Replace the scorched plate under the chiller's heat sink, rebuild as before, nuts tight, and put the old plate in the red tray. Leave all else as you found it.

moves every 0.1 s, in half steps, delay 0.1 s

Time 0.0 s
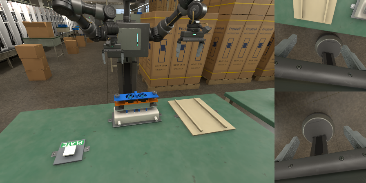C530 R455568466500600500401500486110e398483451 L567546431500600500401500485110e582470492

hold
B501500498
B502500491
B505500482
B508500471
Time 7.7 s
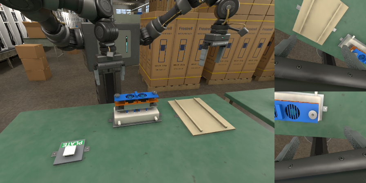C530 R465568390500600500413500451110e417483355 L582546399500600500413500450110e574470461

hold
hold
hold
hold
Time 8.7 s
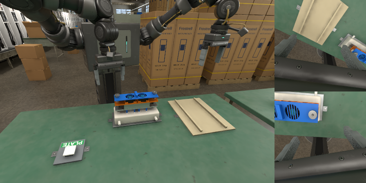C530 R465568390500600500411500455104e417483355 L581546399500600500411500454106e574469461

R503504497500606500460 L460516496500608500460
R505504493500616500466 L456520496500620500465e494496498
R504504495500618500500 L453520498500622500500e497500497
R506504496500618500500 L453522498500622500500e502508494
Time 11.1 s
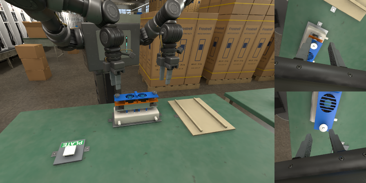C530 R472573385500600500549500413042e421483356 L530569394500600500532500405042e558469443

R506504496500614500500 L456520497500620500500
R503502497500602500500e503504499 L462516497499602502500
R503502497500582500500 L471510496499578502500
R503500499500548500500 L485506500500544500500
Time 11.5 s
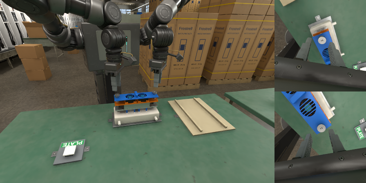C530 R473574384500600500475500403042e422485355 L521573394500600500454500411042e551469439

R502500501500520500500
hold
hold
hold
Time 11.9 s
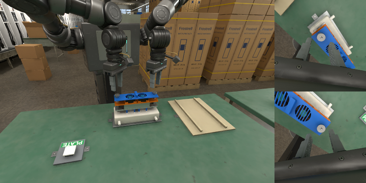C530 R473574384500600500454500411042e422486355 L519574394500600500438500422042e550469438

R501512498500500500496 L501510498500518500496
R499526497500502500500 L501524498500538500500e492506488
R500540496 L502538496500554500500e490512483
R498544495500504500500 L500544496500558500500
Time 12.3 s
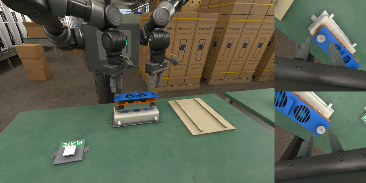C530 R473577383500600500454500411038e422487355 L520577393500600500426500433042e549470437

R499542497 L499542497500542500500
R500532500 L501534498
R499518502 L502520501
R500506500498500499462 L500508500500500500462
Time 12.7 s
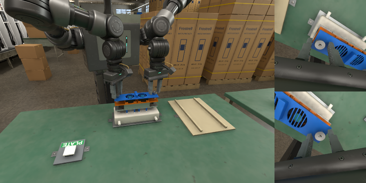C530 R473584383500600500452500412038e425493353 L520584393500600500412500452038e548473433

hold
L499498502
hold
hold
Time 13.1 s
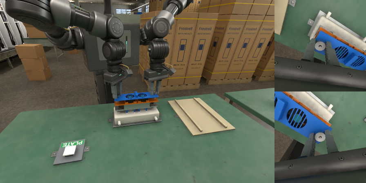C530 R473585383500600500452500412024e425494352 L520585393500600500412500452024e548474432

hold
R500500500500468500500 L499498502500468500500
R500498500500434500500e499492502 L499498502500434500500
R500498500500400500500 L499498502500400500500
R500498500500382500500 L499496502500382500500
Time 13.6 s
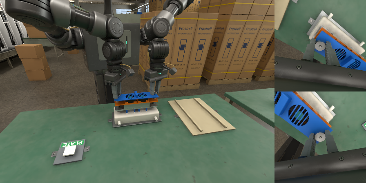C530 R473585383500600500470500405024e425493353 L520585393501600500423500436024e549475432

R500498500500374500500e498492504 L499496502499372502500e519514501
R500498500500372500500 L498496499499370502500
R500496500500370500500 L498496499500368500500
R500496500500372500500e498490504 L498496499500372500500
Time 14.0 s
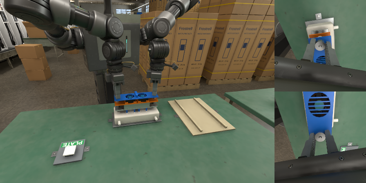C530 R473585383500600500550500413024e425492353 L520585393500600500495500400024e552478432

R500496500500370500500 L498494499500372500500
R500496500500370500500 L498494499500372500500e514512502
R500496500500370500500 L498494499498370499500
R500496500500372500500e501486507 L499494497498370499500
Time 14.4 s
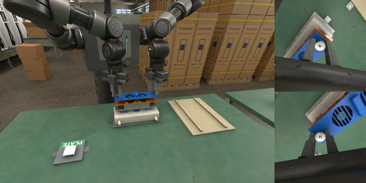C530 R473585383500600500598500482024e424491353 L520585393500600500573500431024e556482432

R500494500500370500500 L499494497498370499500
R500494500500370500500 L499494497498370499500
R500494500500372500500 L501492498498370499500e511512500
R500494500500372500500 L501492498498370499500e509510499
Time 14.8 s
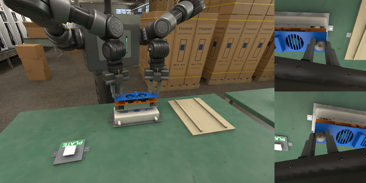C530 R473585383500600501577500564024e425489354 L519585393500600500599500512024e559486431

R500494500498370499500 L501492498498370499500e509510499
R500492500500370500500 L501492498498372499500e509512499
R500492500500370500500 L501492498500370500500e509514499
R500492500500372500500 L503490499500372500500e506510500
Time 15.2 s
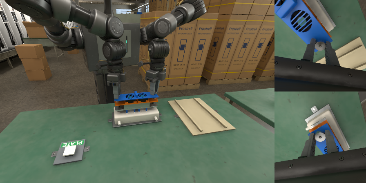C530 R473585383499600500500500600024e425488355 L519585393500600500554500584024e561489431

R500492500500370500500 L503490499501370498500
R500492500501370498500 L503490499501370498500
R500492500501370498500e495484507 L503490499501370498500
R500490500500372500500 L502490501499372497500e501496503
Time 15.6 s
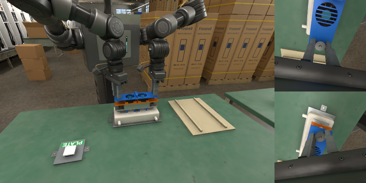C530 R473585383500600500424500564024e426487356 L519585393500600500471500596024e563493430

R500490500498372499500 L502490501501372498500e497488503
R500490500498374499500 L502488501500374500500e498490504
R500490500500388500500 L502488501500388500500e503496503
R500490500500408500500 L502488501500408500500e504502502
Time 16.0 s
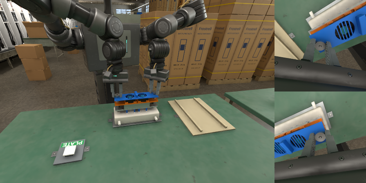C530 R473585383500600500401500484024e426485357 L519585393500600500408500540024e563493430

R500490500498446499500 L502488501500444500500
R500490500498478499500
hold
hold
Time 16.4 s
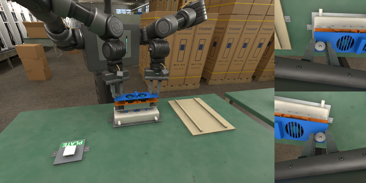C530 R473584383500600500417500444024e426484357 L519585393500600500400500498024e564494430

R500494500498502499511 L500492500499500497511
R500498500 L500496500
L500498500
R497504501500506500500 L499500502500506500500
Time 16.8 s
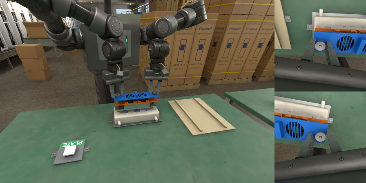C530 R473584383500600500417500444035e426484357 L520584392500600500400500497031e563494430

R498502499500530500500 L501502503502532501500
R500502500500562500500 L502502501502564501500
R500500500500596500500 L500500500500596500500
R499500502500616500500 L497498501500616500500e492482503
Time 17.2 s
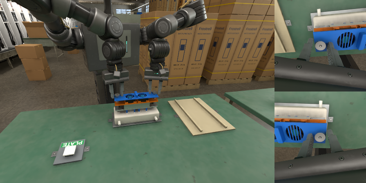C530 R473584383500600500408500461035e426485357 L520584393500600500401500517035e563494430

R499498502500626500500 L499498502500626500500
R500498500500628500500e499504497 L500498500500628500500e490476504
R500498500500628500500 L500500500500628500500
R500500500500628500500 L500500500500628500500
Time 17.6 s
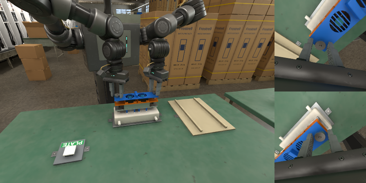C530 R473584383500600500408500540035e426486356 L520584393500600500444500583035e562491430

R499500502500628500500e499506497 L500500500500628500500e490480504
R500500500500628500500 L500498500500628500500
R500498500500626500500 L500498500500626500500
R500498500500626500500e497504497 L499498502500626500500e490480504
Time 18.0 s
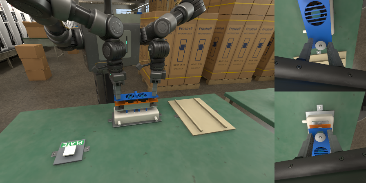C530 R473585383500600500471500596035e425488355 L520584393500600500527500596035e559487431

R500500500500628500500 L500500500500628500500
R500500500500628500500 L500498500500628500500
R499500502500628500500e499506497 L500500500500628500500e488480503
R500500500500628500500 L500500500500628500500
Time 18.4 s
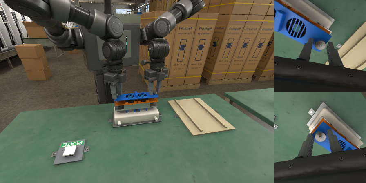C530 R473585383500600501553500585035e425489354 L520584393500600500591500542035e557484431

R500500500500628500500 L500500500500628500500
R500500500500628500500 L499498502500628500500e486482503
R500498500499628502500 L500498500500628500500
R500498500499628502500e502500501 L500498500500628500500e481478503
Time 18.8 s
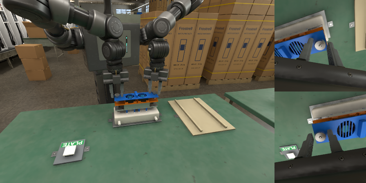C530 R473585383500600501599500515035e424491354 L520584393500600500591500459035e554480432

R499498502500628500500 L500500500502626501500
R499500502500628500500 L500500500500628500500e497496501
R500500500500628500500 L500500500500628500500
R501500498500624500500e502502501 L500500500500624500500
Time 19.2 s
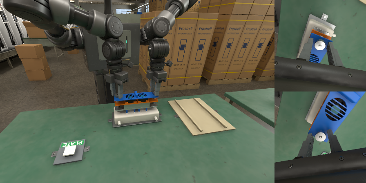C530 R473584383500600500575500434035e424492353 L519584393500600500528500404035e551477432

R500500500500612500500 L502498501500610500500e504504500
R499500502500590500465 L499498502502590501465
R499500502500554500500 L500500500502556501500
R500500500500522500500
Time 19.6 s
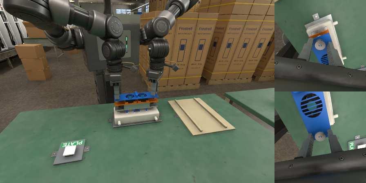C530 R473584383500600500510500401030e424492353 L519584393500600500455500411031e552478432

R500500500
hold
hold
R500500500500494500500 L500500500500494500500
R500500500500468500500 L500500500500468500500
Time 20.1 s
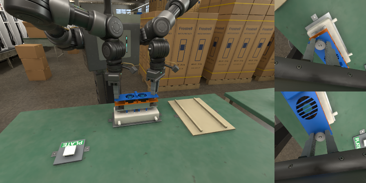C530 R473584383500600500500500400024e424492353 L519584393500600500446500416024e552477432

R500498500500436500500 L500500500500436500500
R500498500500404500500 L500500500500404500500
R500498500500386500500e500490504 L500500500500384500500
R500498500500376500500 L500498500500376500500
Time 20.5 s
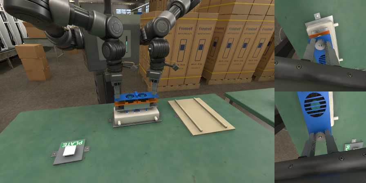C530 R473584383500600500537500407024e424492353 L519584393500600500481500402024e554479432

R500498500500372500500 L500498500500372500500
R499496502500372500500 L500498500500374500500e511512500
R499496502500372500500 L500498500500372500500
R499496502500372500500e501486507 L500498500500372500500
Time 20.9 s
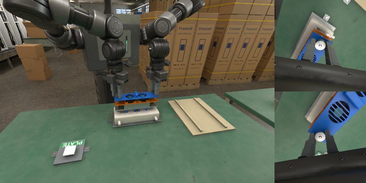C530 R473584383500600500594500466024e424491353 L519584393500600500561500421024e557483432

R499496502500372500500 L500496500500372500500
R499496502500372500500 L500496500501372498500
R499494502500372500500 L500496500501372498500
R499494502500372500500e501486507 L500496500500372500500e508514497
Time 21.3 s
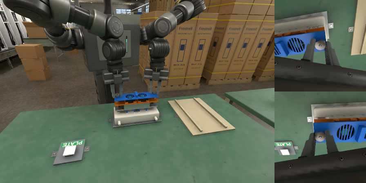C530 R473584383500600501587500549024e425490354 L519584393500600500600500494024e560486431

R499494502500374500500 L500496500500374500500
R497494501500372500500 L500494500500372500500
R497494501500372500500 L500494500500372500500
R497492501500374500500e499486506 L500494500500374500500e504510500
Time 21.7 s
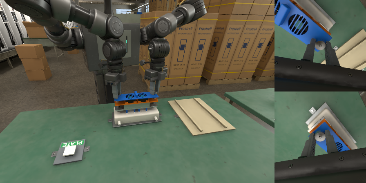C530 R473584383500600500519500598024e425488355 L519584393500600500569500572024e562490431

R498492499500372500500e499484508 L500494500501372498500
R498492499500372500500e499484508 L500494500501372498500
R498492499500372500500e498488506 L500492500500372500500e497496501
R498492499500372500500e496488505 L500492500500372500500e497490501
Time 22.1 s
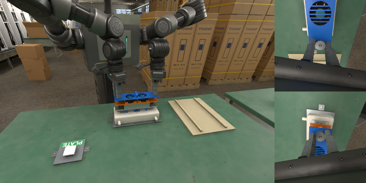C530 R473584383500600500438500579024e425487356 L519584393500600500490500600024e563493430

R498490499500372500500e496488505 L500492500501372498500e498496499
R498490499500374500500e496486505 L500492500500374500500e503504499
R498490499500376500500e496486505 L500492500500374500500e497490503
R498490499500390500500e498488506 L500492500500390500500e495486502
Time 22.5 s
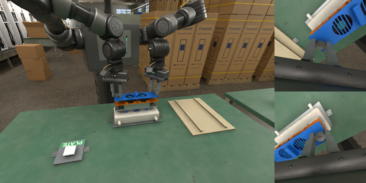C530 R473584383500600500400500504024e426485357 L519584393500600500418500557024e563493430

R500490500500410500500e496490505 L500490500500410500500
R500490500500446500500 L500490500500446500500
R500490500500478500500 L500490500500478500500
hold
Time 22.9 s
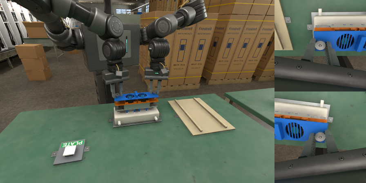C530 R473584383500600500416500446024e426484357 L519584393500600500400500500024e563493430

hold
R500494500498502499511 L500496500500500500511
R500498500 L500500500
hold
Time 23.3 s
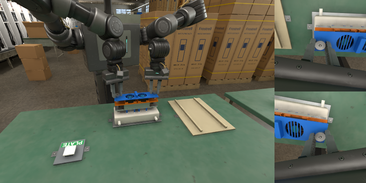C530 R473584383500600500417500444024e426484357 L519584393500600500400500497025e563493430

R500500500500506500500 L500502500500506500500
R500502500500530500500 L500502500500532500500
R498502499500562500500 L500502500500564500500
R498500499500596500500 L500500500500596500500
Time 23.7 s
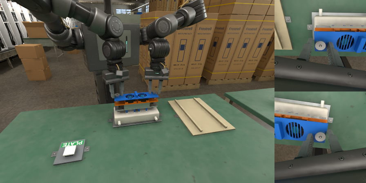C530 R473584383500600500413500450035e426485357 L520584393500600500400500504035e563493430

R499500502500616500500e499504497 L500498500500616500500e490480502
R500498500500624500500 L500498500500624500500
R500498500500626500500 L499500502500628500500
R500498500500628500500e497504497 L499500502500626500500e490480502
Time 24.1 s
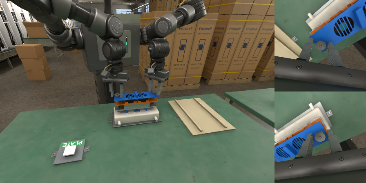C530 R473584383500600500402500519035e426486356 L520584393500600500428500569035e561490431

R500500500500628500500 L500500500500626500500
R500500500500628500500 L500498500500626500500
R499500502500626500500e498506495 L499498502500628500500e488478503
R499500502500628500500 L500500500500630500500
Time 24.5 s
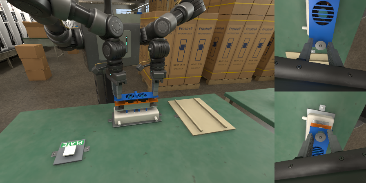C530 R473584383499600500451500587035e425487355 L520584393500600500505500600035e559487431

R499500502498628499500 L500500500500630500500
R500500500498626499500e499506497 L500498500500626500500e487480505
R500500500500628500500 L500498500500626500500
R500498500500628500500 L500498500500626500500
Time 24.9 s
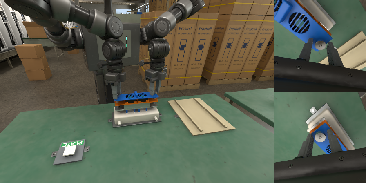C530 R473584383500600500534500594035e425489355 L520584393500600500580500561035e557483431

R500498500500628500500e499504497 L499500502500628500500e486480503
R500500500500626500500 L500500500499628502500
R500500500500626500500 L500500500500626500500
R502500501500628500500e501506498 L500500500500628500500e481482503
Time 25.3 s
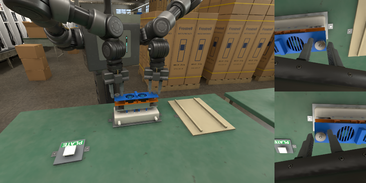C530 R473584383500600500593500536035e425490354 L519584393500600500598500479035e554479432

R500500500500628500500 L500498500500628500500e490490502
R500500500500628500500 L500498500500626500500
R500498500500626500500 L499500502500626500500
R502498501500628500500e501504498 L500500500500628500500e503502499
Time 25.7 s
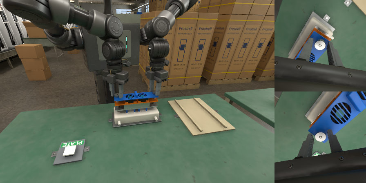C530 R473584383500600500588500452035e424491353 L519584393500600500548500412035e552477432

R500500500500624500500 L500500500502624501500
R500500500500612500500 L500500500502610501500
R500500500500590500465 L502500501500590500465
R497500501500554500500 L500498500500554500500
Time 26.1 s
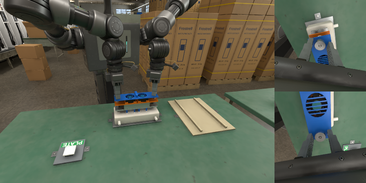C530 R473584383500600500524500403035e424492353 L520584393500600500468500405035e551477432

R499500502
L500498500500504500500
hold
hold
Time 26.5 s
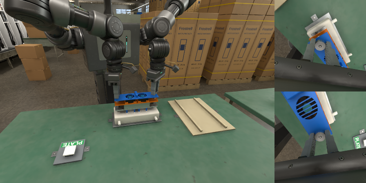C530 R473584383500600500500500400024e424493353 L520584393500600500446500416024e551476432

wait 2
R500500500500494500500 L500498500500496500500
R500498500500470500500e500492504 L500498500500470500500
R500498500500438500500 L500498500500436500500
R500498500500404500500 L500498500500404500500
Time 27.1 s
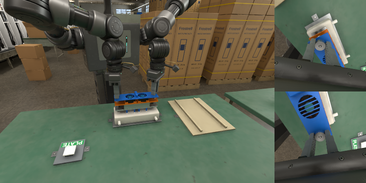C530 R473584383500600500513500401024e424493353 L520584393500600500457500410024e551476432

R500498500500384500500e499494502 L498496499500384500500
R500498500500376500500 L498496499500376500500
R500496500500374500500e500490504 L498496499500374500500
R499496502500374500500 L498496499500374500500
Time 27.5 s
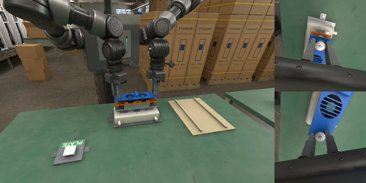C530 R473584383500600500578500438024e424492353 L520584393500600500532500405024e554480432

R499496502500372500500e502488505 L498496499500372500500
R499496502500372500500 L499494497500372500500
R499496502500370500500 L499494497500370500500e509512499
R499494502500372500500 L499494497500372500500
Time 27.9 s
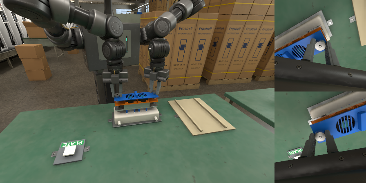C530 R473584383500600500598500519024e425490354 L520584393500600500593500463024e558483432

R499494502500372500500e501486507 L501494498498372499500
R499494502500372500500 L501494498498372499500
R499494502500372500500 L501492498498372499500
R497494501500374500500e498488506 L501492498498374499500e507512499
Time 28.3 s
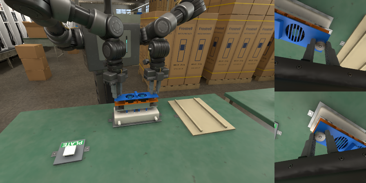C530 R473584383500600500549500587024e425489355 L519584393500600500589500546024e560487431

R497492501500372500500 L501492498501372498500e505510498
R497492501500372500500 L501492498501370498500e505510498
R497492501500372500500 L503492499501370498500e507512499
R498492499500374500500 L503490499499374497500e507512499
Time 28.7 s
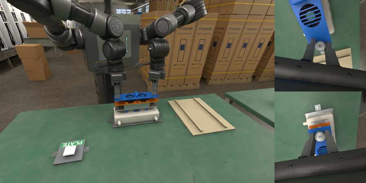C530 R473584383500600500466500594024e425487356 L519584393499600500522500598024e562490431

R498492499500372500500 L503490499499372497500e507512499
R498490499500374500500 L503490499501372498500e500500500
R498490499500374500500 L502490501501372498500e495486502
R498490499500372500500 L502490501501374498500e497490503
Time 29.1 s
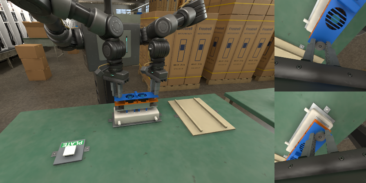C530 R473584383500600500407500536024e425486356 L519584393500600500440500580024e563493430

R500490500500376500500 L502490501501376498500e504500502
R500490500498390499500 L502488501500390500500e506506502
R500490500498410499500 L502488501500408500500
R500490500498446499500 L502488501500446500500
